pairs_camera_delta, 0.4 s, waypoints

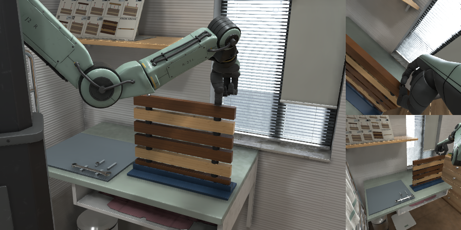R 147 -33 1062, -1 95 32, 29 -30 91, 1, tips 20 40 130, 27 66 132, 8 54 86, -13 49 76. Base. Camera 1342, 1 -95 -31

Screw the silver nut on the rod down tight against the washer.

position x=+0 y=+1 z=+0 grip=+3 thumb thumb_x=+3 thumb_y=-3 thumb_z=+0 index index_x=-3 index_y=+2 index_z=-1 middle middle_x=+0 middle_y=+0 middle_z=-1 ring ring_x=+0 ring_y=+0 ring_z=+0 | base forward=+0 left=+0 turn_left=+0.0
